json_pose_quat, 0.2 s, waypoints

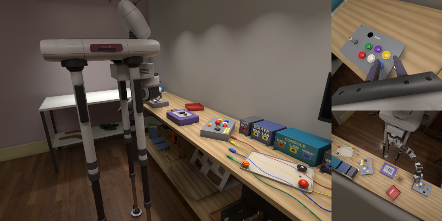R 550 541 107, 49 45 -75, 68 -74 -1, 37. Base. Camera -168 -1051 525, 42 85 -31, 89 -45 -3
{"arm": {"position": [0.550, 0.541, 0.107], "rotation": [0.132, -0.872, -0.337, -0.330], "gripper": 0.037}, "base": [0.000, 0.000, 0.000]}

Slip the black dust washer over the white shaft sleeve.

{"arm": {"position": [0.578, 0.501, 0.132], "rotation": [0.121, -0.881, -0.331, -0.315], "gripper": 0.049}}
